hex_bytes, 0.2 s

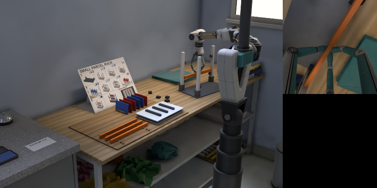R 422 830 2633, 0 100 1, -64 -1 77, 5, tips 0 -15 198, 5 3 196, -5 3 196. Base. Camera 945, 0 36 93, 100 0 0

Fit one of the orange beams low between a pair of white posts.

80881C87A80C807826E08800800800800800800800800800800800800
